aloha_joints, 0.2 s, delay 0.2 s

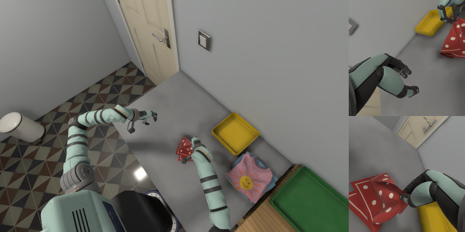R joints 88 28 -66 78 91 -63 31, 577 83 109, -2 6 -100, 58 82 4, 0, tips 14 37 102, 14 49 105, 4 45 104. L joints 27 79 1 126 95 -91 66, 475 325 179, 5 -5 -100, -99 11 -6, 31, tips 12 -17 105, 18 -60 105, 3 -61 105. Torso joints 193. Base. Camera 394 -127 983, 22 43 -88, 78 -61 -11
[0.468, 1.373, 0.026, 2.201, 1.652, -1.588, 1.150, 0.38, 0.012, -0.017, 0.105, 0.018, -0.060, 0.105, 0.003, -0.061, 0.105, 1.542, 0.495, -1.145, 1.355, 1.595, -1.100, 0.534, 0.00, 0.014, 0.037, 0.102, 0.014, 0.049, 0.105, 0.004, 0.045, 0.104, 0.193, 0.000, 0.000, 0.000]

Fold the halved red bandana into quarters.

[0.586, 1.299, -0.078, 2.107, 1.646, -1.579, 0.994, 0.38, 0.012, -0.017, 0.105, 0.018, -0.060, 0.105, 0.003, -0.061, 0.105, 1.524, 0.592, -1.147, 1.510, 1.570, -1.117, 0.640, 0.00, 0.016, 0.057, 0.092, 0.017, 0.031, 0.097, 0.004, 0.039, 0.101, 0.193, 0.000, 0.000, 0.000]
